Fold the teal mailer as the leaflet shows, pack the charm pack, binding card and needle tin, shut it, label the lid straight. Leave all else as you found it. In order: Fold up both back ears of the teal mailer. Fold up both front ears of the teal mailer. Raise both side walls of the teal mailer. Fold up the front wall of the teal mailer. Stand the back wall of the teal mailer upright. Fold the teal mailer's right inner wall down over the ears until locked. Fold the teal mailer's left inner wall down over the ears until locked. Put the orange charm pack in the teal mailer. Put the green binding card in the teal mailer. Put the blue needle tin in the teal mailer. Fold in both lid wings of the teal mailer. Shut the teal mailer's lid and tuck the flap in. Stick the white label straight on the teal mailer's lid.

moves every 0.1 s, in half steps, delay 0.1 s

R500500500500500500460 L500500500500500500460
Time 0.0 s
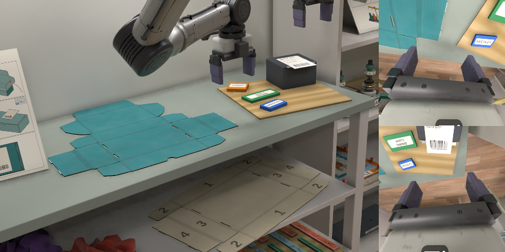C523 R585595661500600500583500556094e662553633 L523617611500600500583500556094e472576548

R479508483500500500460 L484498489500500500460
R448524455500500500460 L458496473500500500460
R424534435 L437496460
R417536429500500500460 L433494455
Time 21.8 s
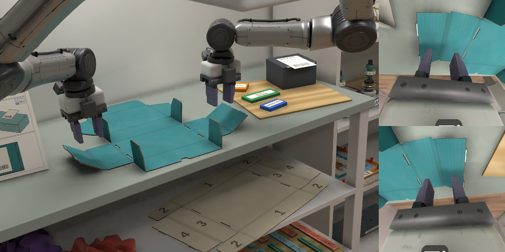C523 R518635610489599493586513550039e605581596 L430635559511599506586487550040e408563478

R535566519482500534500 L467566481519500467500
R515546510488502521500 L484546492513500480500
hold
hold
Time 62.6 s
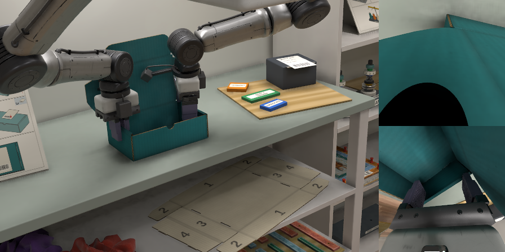C523 R492634602496598522485478596079e570571613 L451640573500600500584500554015e415567504

L499508497
L496502495497506505511
L492500494489514517500
L490498493485522526519
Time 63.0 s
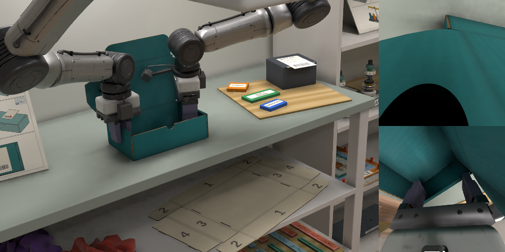C523 R492634602496598522485478596079e570571613 L451640573495600497586506550016e416567506

L488496492486526529500
L490496493487528527521
L492496497488530525500
L494494498491532525510e503486531
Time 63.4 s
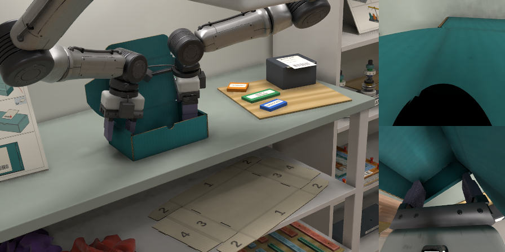C523 R492634602496598522485478596079e570571613 L449639573474596491591527531044e418566513

L494494498494534523500
L494494501496536521508
L494494501496536521500
L497494501498536518507
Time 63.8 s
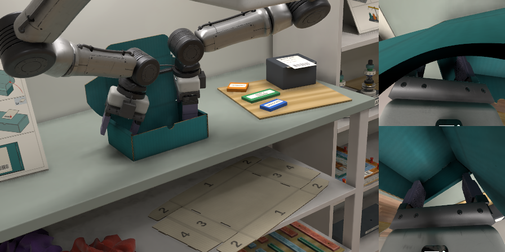C523 R492634602496598522485478596079e570571613 L448638574458591497590543507059e418564518

L497492501499538516500
L499494502498538513507
L497494501499540512500
L499494502501540510500e487480508
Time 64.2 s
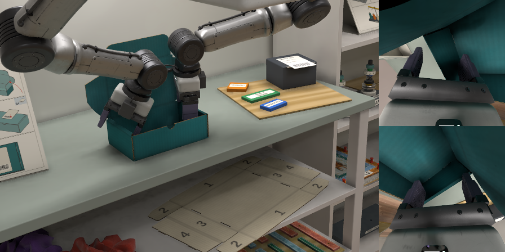C523 R492634602496598522485478596078e570571613 L448636576450586511584551483074e417561520

L499494502499540509500
L500498500497538505500
L499502497496534499500
L499506494495526497500
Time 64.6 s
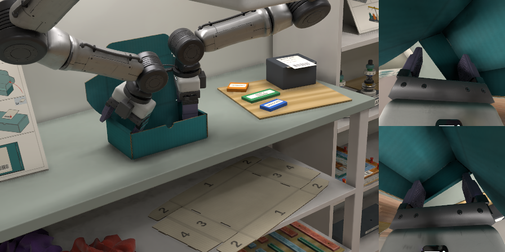C523 R492634602496598522485478596079e570571613 L449635578452584525576554463074e415558521

R503514495 L497512491494520498500
L496512488494518498500
L499508487491522496500
L501508488487524494500
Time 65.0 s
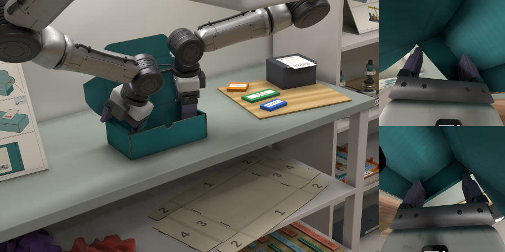C523 R492634602496598522485478596079e570571613 L449636578458585531572552454075e413556519

L502508487486522493500
L504510483486518493500
L505516482486514496500
L506522480
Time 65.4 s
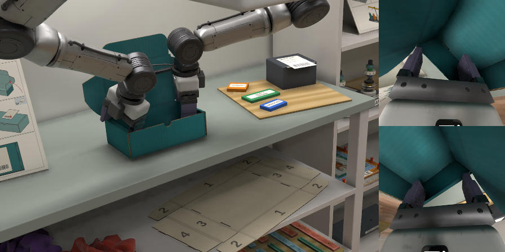C523 R491634602496598521485478596079e570571613 L449636579464587533570549449075e411555518

L508526481486508500500
L509528482486506500500
L509528482487502498500e508502513
L509526482486500496500
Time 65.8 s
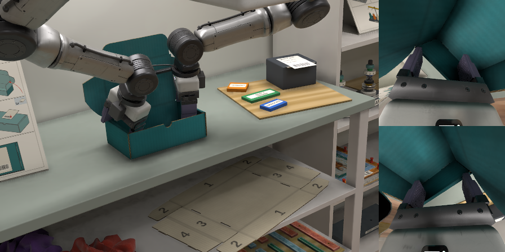C523 R491634602496597522485478596078e570571613 L449636579461586533569551449075e412556519

hold
hold
hold
hold
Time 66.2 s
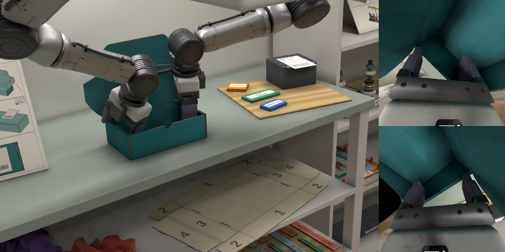C523 R492634602496597522485478596078e570571613 L449637578460586532569551449076e413555520

L507524490487498491500
R507512497 L506524494485496487500
R507506497 L506524494484496484503
R507494497 L506522494484498484500
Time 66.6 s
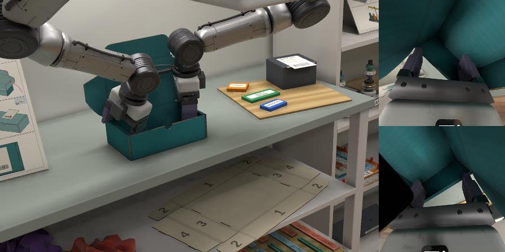C523 R492634602496598522485478596079e570571613 L450636578462588528572547449075e413555520

R506462494 L506508494486500486500
R515432496e509474526 L505492496487502484500
R549444513 L508474503
R583474534497502498495 L506456506
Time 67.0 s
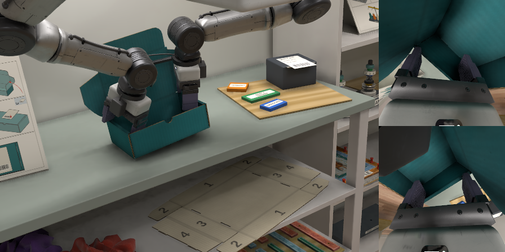C523 R495624601496598520485480597079e574567617 L452633579470592524575539446079e411553521

R606492550496506495500 L494440494493504496500
R615498562496508492500 L473430479491510496460e457444478
R497500501500500500500 L497500501500500500500
R492508497507488493500 L494524501501500506500
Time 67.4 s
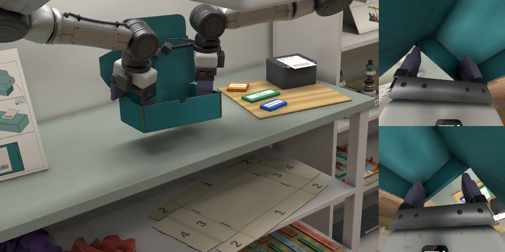C523 R503622605491599513497486599075e586565619 L457622581478594525580532449078e409549521

L501514496
R492500494505488496500 L487498494497508505512
R499500504 L491500499498506503500
hold
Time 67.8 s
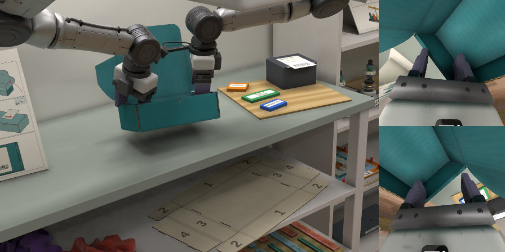C523 R501622603492598515493484598075e583566618 L458623581478594526579533448051e409550521

L494504494
hold
hold
hold
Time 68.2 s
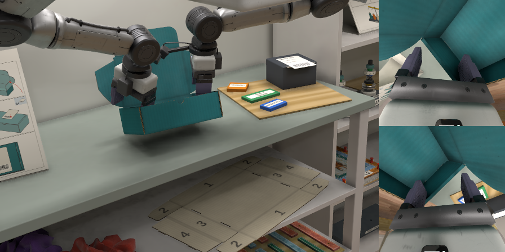C523 R502622604492598516492483598074e583566619 L458624580477594525578533447080e409549521

hold
hold
R503520502 L497520501
R503538502 L498540499
R507544493 L504546491
